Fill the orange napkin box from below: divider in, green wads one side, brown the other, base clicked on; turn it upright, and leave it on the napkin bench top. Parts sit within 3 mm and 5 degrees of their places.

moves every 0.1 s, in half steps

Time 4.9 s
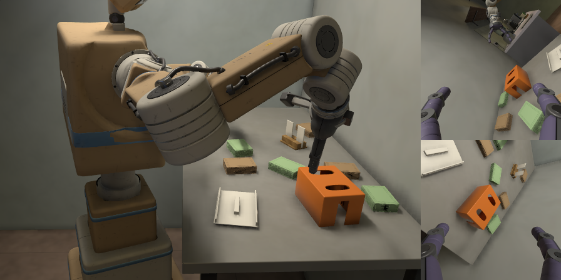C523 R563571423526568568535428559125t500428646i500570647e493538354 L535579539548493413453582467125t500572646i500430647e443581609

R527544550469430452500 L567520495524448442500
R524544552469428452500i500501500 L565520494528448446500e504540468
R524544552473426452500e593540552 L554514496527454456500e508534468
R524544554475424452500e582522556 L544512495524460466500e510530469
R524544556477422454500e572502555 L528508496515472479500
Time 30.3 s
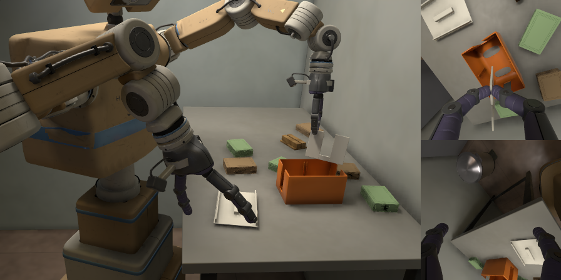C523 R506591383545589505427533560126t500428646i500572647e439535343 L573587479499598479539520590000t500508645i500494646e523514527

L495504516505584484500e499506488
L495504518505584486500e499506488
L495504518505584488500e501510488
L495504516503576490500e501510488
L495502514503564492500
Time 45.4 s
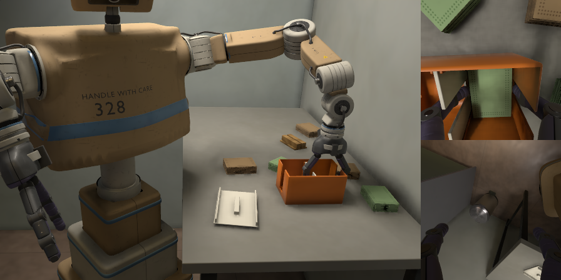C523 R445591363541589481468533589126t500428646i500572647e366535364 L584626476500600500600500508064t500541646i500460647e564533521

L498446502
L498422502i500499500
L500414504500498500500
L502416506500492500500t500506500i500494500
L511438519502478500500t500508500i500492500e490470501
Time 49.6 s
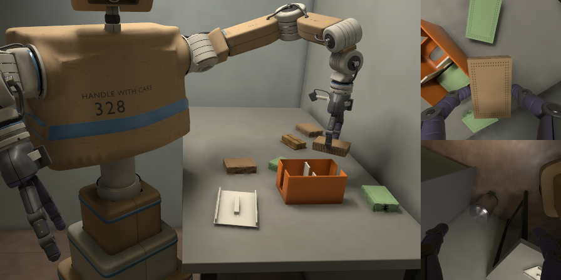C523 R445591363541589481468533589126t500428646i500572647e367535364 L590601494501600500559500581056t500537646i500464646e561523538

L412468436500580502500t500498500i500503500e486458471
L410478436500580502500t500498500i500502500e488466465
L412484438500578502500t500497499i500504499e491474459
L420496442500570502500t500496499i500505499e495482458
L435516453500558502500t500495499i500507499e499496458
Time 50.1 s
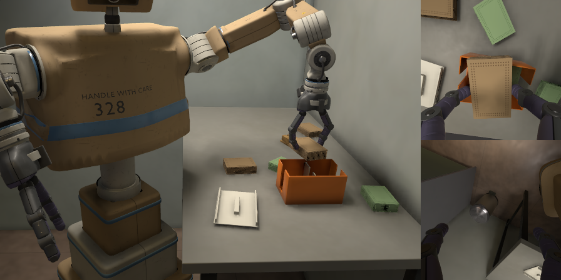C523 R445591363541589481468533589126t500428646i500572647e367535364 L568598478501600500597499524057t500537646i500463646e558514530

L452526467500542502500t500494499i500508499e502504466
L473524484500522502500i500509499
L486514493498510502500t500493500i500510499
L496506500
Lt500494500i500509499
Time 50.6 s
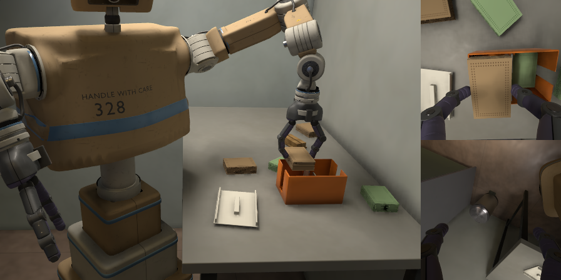C523 R445591363541589481468533589126t500428646i500572647e367535364 L563603474500600500600500508055t500536646i500464647e558515525

Lt500495499i500507499
Lt500497499i500505499
L498500502t500498500i500503500
L498508502
L498522502t500497500
L498540502t500496499i500505499
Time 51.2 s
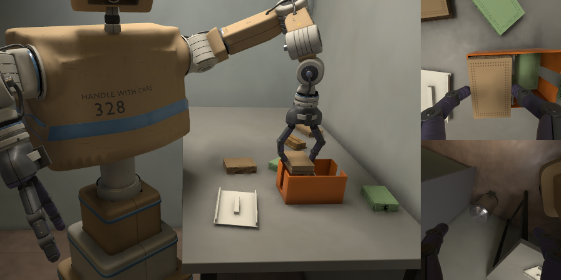C523 R444591363541589481468533589126t500428646i500572647e367535364 L563605474500600500600500508057t500537646i500463647e559517525

L498552500i500506499
L500560500t500495499i500507499
L500558502e515544489
L500556504i500508499
L498544502
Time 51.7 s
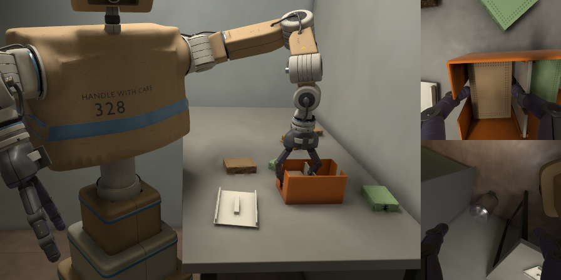C523 R445591363541589481468533589126t500428646i500572647e367535364 L563623474500600500600500508056t500537646i500463647e563527522

L498526502
L500512502e504518496
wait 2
L498498502i500507499
hold
R500498504500498502500t500512500i500488500 Lt500496499i500506499
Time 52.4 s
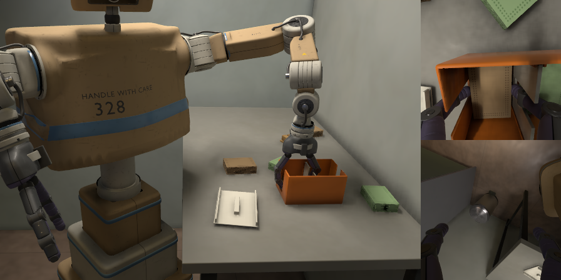C523 R445591363541589481468533589126t500428646i500572647e366535364 L563626474500600500600500508056t500537646i500464647e564530521

R503500508498494504500 L498500502
R511504519495480510500t500510500i500489500e530482496 L498502502t500498500i500503500
R522510536491462519500t500506499i500490499e553460494 Lt500500501i500500501
R531516550488446527500t500505500i500489500e579444495 L500500502t500502500i500498500
R538520561488434531500t500505500e596430505 Lt500504500i500496500
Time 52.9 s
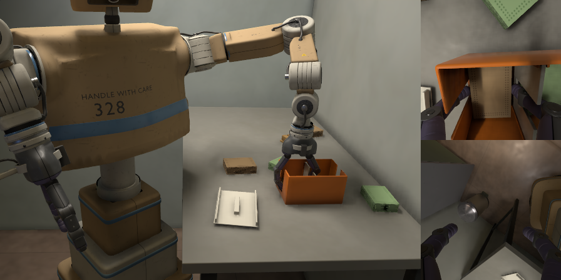C523 R449594370532594485441532574095t500443646i500554647e378527362 L563627473500600500600500508059t500538646i500462647e564531521

R540522565492428532500t500506500i500495500e603426517 L500492504
R538522563494426532500t500503500i500499500e607438525 L500478504
R536522561498426530500i500492500e607464525 L498456502
R538522561502426528500t500501500i500499500 L496428500t500501500
R534520554504434522500t500504500 L496410500500500498500
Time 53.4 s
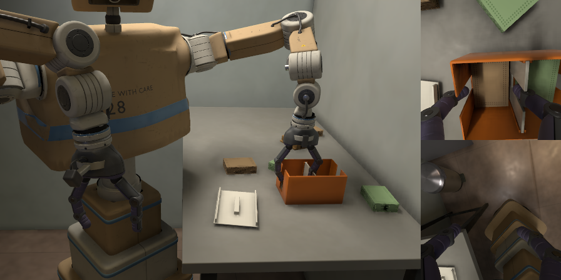C523 R459601387509599496402510515082t500447646i500546647e407513369 L563618474500600499600500508065t500541646i500459647e563526524

R525516546505446516500t500506500i500494500 L496404500496500498500
R516512533503462510500t500502500i500502500 L490408497488500495500
R509504519502480504500i500502500 L484422497479500491500
R501500508502492502500t500499500 L480440495469500488500e491490570
L478460493461500487500
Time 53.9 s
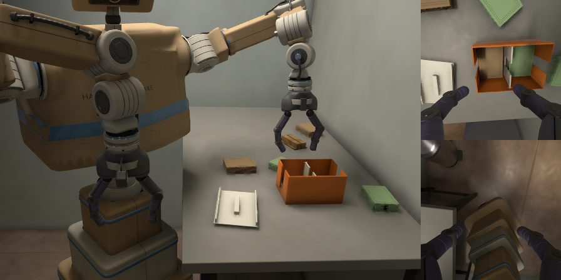C523 R464604395500600499401500485080t500451646i500547647e419514373 L561597473506599487600495509066t500542646i500459647e559518537

L479472491461502487500
L481480491467502488500
L486486493479500491500
L490492497488500495500
L494494500494500498500
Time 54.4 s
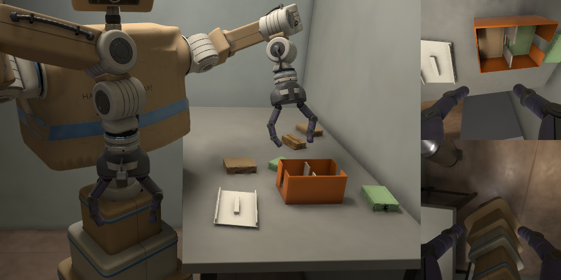C523 R464604395500600500401500485081t500451646i500548647e419514373 L558591470516590459599487511066t500542646i500459647e558524550

L496496500498500500500
hold
hold
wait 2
R496498498
R494500498 L496496500
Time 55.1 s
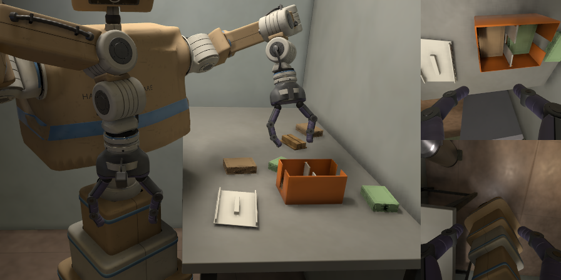C523 R464604394500600500401500485081t500451646i500548647e419514372 L557591470516589458599487511066t500542646i500459647e558524551

hold
R496498500
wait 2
R498498500 B500500501
B500500508
B499499519
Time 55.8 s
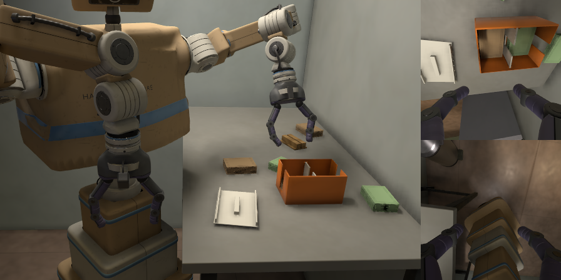C523 R465604394500600500401500483081t500451646i500548647e419514372 L557591472517589458598487513066t500542646i500459647e558524552

B499499531
B498499541
B498499552
B498499560
B497498567
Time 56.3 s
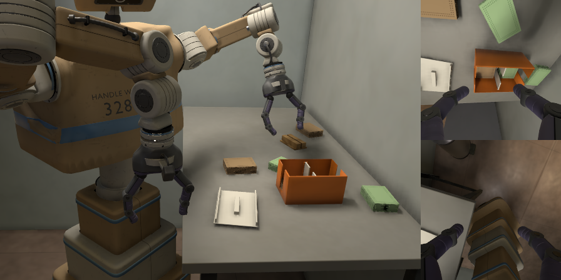C523 R480604402500600500406500465081t500451646i500548647e438514371 L557591495524589462594487531066t500542646i500459647e543524572

B497498570
B497498575
B497498579
B497498578
B497498577
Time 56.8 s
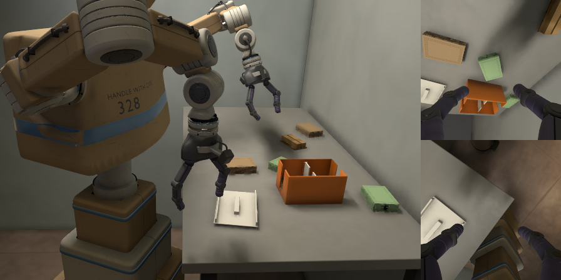C523 R500604418500600500420500440081t500451646i500548647e468514376 L547591529534589471582487556066t500542646i500459647e512524598

B497499571
B498499568
B498498559
B498498551
B498499542
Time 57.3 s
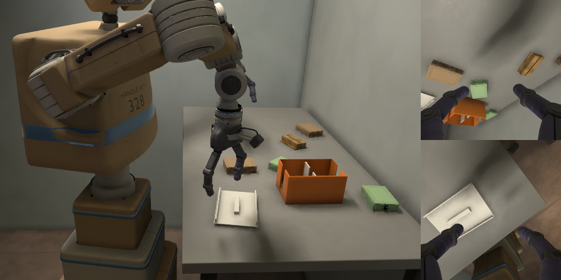C523 R512604433500600500435500424081t500451646i500548647e492514387 L533591552540589479568487572066t500542646i500459647e481524613

B499500533
B499500522
B500500511
B500500506
B500499513
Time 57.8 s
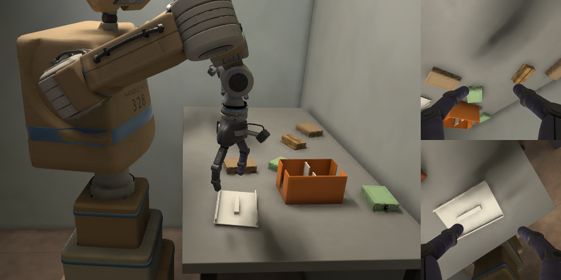C523 R515604440500600500442500419081t500451646i500548647e498514392 L527591560541589482562487578066t500542646i500459647e471524617

B501499524
B502500536
B502500547
B502499556
B503499563
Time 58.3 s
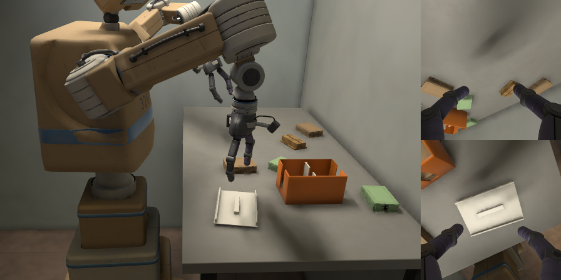C523 R523604454500600500456500410081t500451646i500548647e512514403 L514591574544589489548487587066t500542646i500459647e451524621

B503499568
B503499574
B503499576
B504499577
B504499578
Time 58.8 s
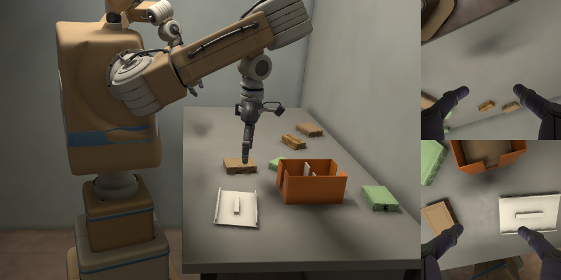C523 R529604480500600500483500401081t500451646i500548647e534514427 L487591593545589502521487597066t500542646i500459647e415524621

B503499576
B503499571
B503499564
B502500556
B502500548
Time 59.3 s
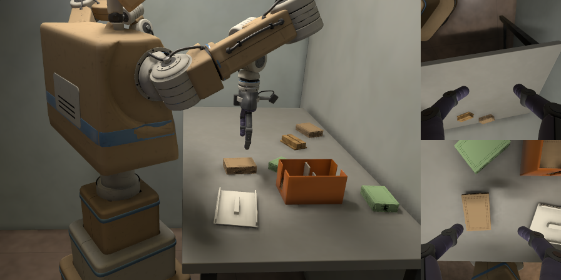C523 R529604502500600500506500400081t500451646i500548647e546514455 L463591603543589512499487599066t500542646i500459647e382524611

B502499538
B501499528
B501500516
hold
hold
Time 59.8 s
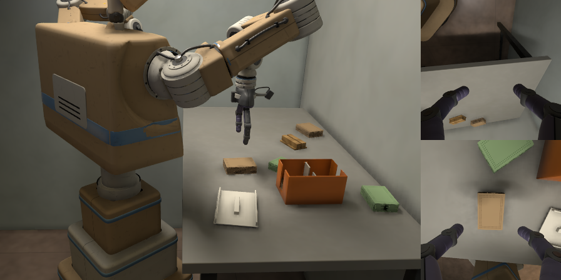C523 R528604511500600500515500401081t500451646i500548647e549514465 L453591605542589516490487599066t500542646i500459647e372524606

hold
hold
R498506498
R498516498500498500500
R498534498
R498550498
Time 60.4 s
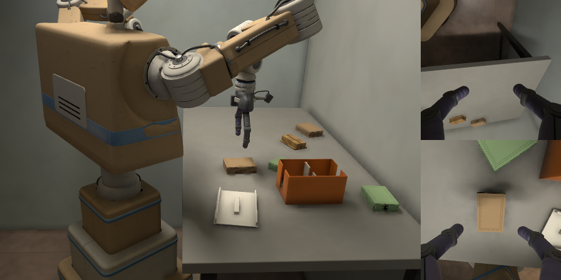C523 R527608511500600499516499401081t500451646i500548647e550517467 L453591605542589516490487599066t500542646i500459647e372524606

R498558496
R500558496
R500558496
R498554498t500507500i500494500
R500540498t500513500i500488500
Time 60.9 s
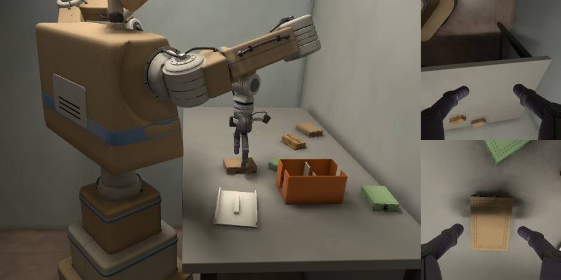C523 R527625511500600499515499401080t500452646i500548647e552528471 L453591605542589516490487599066t500542646i500459647e372524606

R500520496
R500506496t500499500i500498500
R498502496t500502499i500493499
Rt500506499i500488498
Rt500510499i500485498
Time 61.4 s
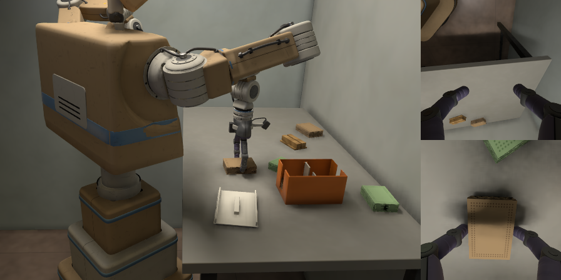C523 R527628510500600500515500401061t500460646i500538646e552531472 L453591605542589516490487599066t500542646i500459647e372524606

Rt500510499i500485498
Rt500510499
R500496500t500510498
hold
hold
hold
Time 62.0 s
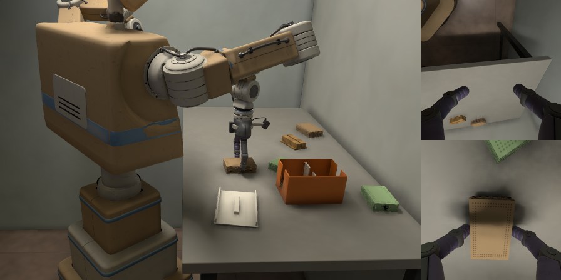C523 R527628511500600500516500401056t500463645i500535646e552530472 L453591605542589516490487599066t500542646i500459647e372524606

R500482496t500506500i500490499
R505462492500508500500t500504500i500492499
R520440477500528500500t500503500i500494499
R539424459500550500500t500503500i500496500e513452435
R556414440500572500500t500502500i500497500e514450409
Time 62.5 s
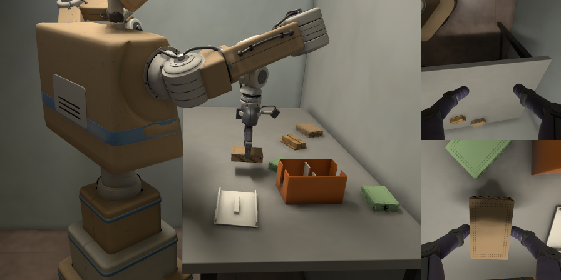C523 R534614505500600500488500401056t500462646i500535647e554523463 L453591605542589516490487599066t500542646i500459647e372524606

R569412427500588500500i500498500e509450392
R571432425500594500500e501460398
R571454425498596500500t500505499i500494499e498476412
R573472425498596502500t500506499i500492499e498490418
R571488427498594500500e499504428
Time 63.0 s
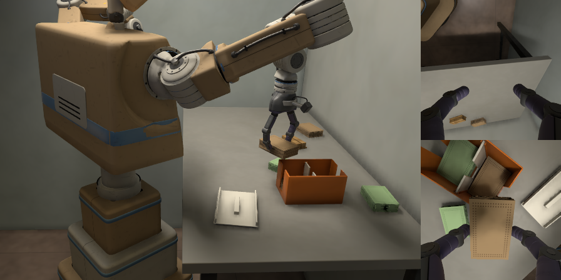C523 R553600485499600501415500448057t500463646i500536647e555514435 L453591605542589516490487599066t500542646i500459647e372524606

R563502434498582500500i500491499e502516442
R552510445498566500500i500492499
R533512464498544498500t500505500
R515510481498524498500t500504500i500494499
hold
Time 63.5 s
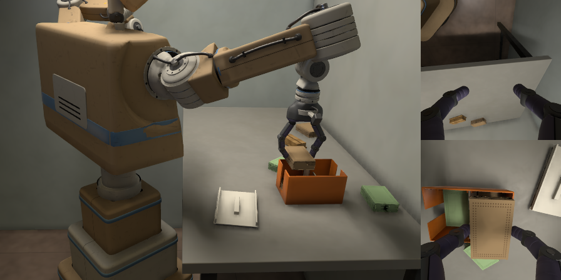C523 R564603474500600500400500491056t500463646i500536647e556518423 L453591605542589516490487599066t500542646i500459647e372524606

Rt500503499i500495499
hold
hold
Rt500504500i500494499
Rt500506500i500493499
R498498500i500492499
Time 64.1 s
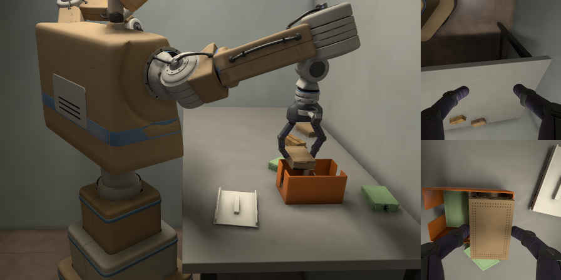C523 R563603474500600500400500490057t500462646i500535646e556518424 L453591605542589516490487599066t500542646i500459647e372524606

hold
Rt500505499
Rt500504499i500493499
Ri500494499
R498498498t500503500i500495500
R498504496
R498514494500502500500
R498532494t500504499i500494499
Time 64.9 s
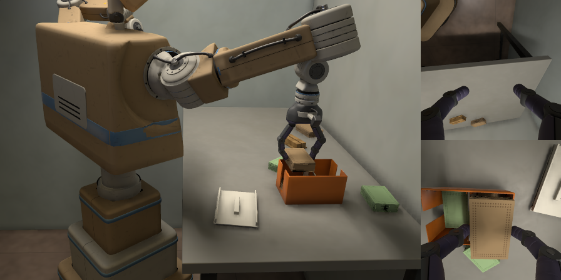C523 R563605474500600500400500491057t500462646i500536647e556520424 L453591605542589516490487599066t500542646i500459647e372524606

R498550496
R498558496i500495499
R498556498
R500538498502500498500
R500522498t500505500i500493499
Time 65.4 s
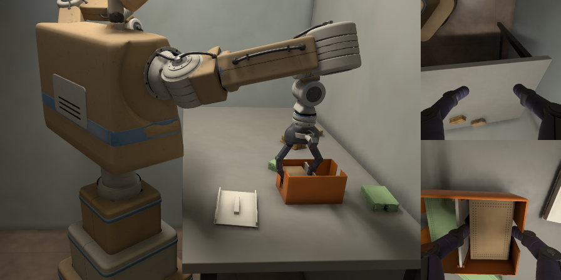C523 R563618474500600500400500491057t500463646i500536647e559527425 L453591605542589516490487599066t500542646i500459647e372524606

Ri500492499
R496500500
hold
R498498498i500493499
Rt500504499i500494499
R500498498
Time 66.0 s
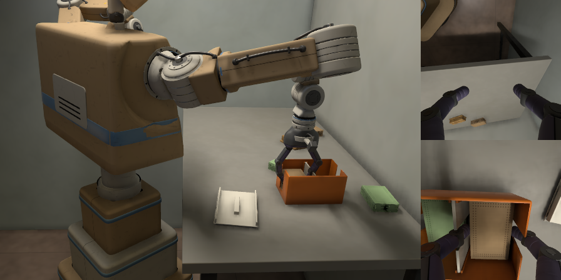C523 R563620474500600500400500491057t500463646i500536647e559528425 L453591605542589516490487599066t500542646i500459647e372524606

R500500498t500503500i500496500
Rt500501500i500499500
R498500498t500499500i500501500
Rt500497500i500503500
R498496500t500496500i500504500
